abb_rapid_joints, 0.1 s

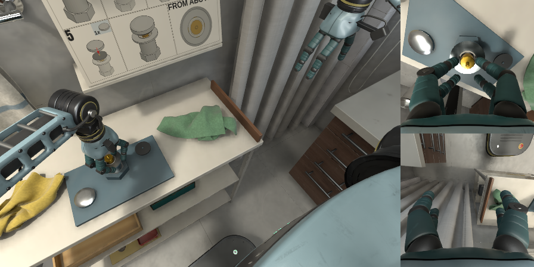R joints -40 84 66 112 -84 116 109, 348 -451 286, 0 0 -100, 0 100 0, 112, tips 19 -66 131, 19 66 131, -19 66 131, -19 -66 131. L joints 91 30 -103 85 -88 78 -9, 518 122 92, 0 0 -100, 44 -90 0, 27, tips 19 22 131, 19 -22 131, -19 -21 131, -19 21 131. Torso joints 653. Base. Camera 144 81 630, 47 -33 -82, -58 -82 0
T_ROB_R: MoveAbsJ [-39.6,84.4,65.8,112.1,-83.9,115.8,108.8], vmax, fine, tool0;
T_ROB_R: g_MoveTo 111.7;
T_ROB_R: Set_thumb [18.6,-65.8,131.2];
T_ROB_R: Set_index [18.6,65.7,131.2];
T_ROB_R: Set_middle [-18.6,65.7,131.2];
T_ROB_R: Set_ring [-18.6,-65.7,131.2];
T_ROB_L: MoveAbsJ [90.6,29.9,-102.8,84.7,-88.1,77.6,-9.5], vmax, fine, tool0;
T_ROB_L: g_MoveTo 27.4;
T_ROB_L: Set_thumb [18.7,21.6,130.9];
T_ROB_L: Set_index [18.6,-22.0,131.0];
T_ROB_L: Set_middle [-18.6,-21.2,130.7];
T_ROB_L: Set_ring [-18.6,21.5,130.9];
Set_torso [653.0];
Set_base [0.0,0.0,0.0];

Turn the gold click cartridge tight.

T_ROB_L: MoveAbsJ [90.2,27.5,-102.5,81.3,-87.7,77.7,26.6], vmax, fine, tool0;
T_ROB_L: g_MoveTo 27.7;
T_ROB_L: Set_index [18.6,-21.9,131.1];
T_ROB_L: Set_middle [-18.6,-21.2,130.8];
T_ROB_L: Set_ring [-18.6,21.3,130.4];
Set_base [0.1,-0.1,0.0];
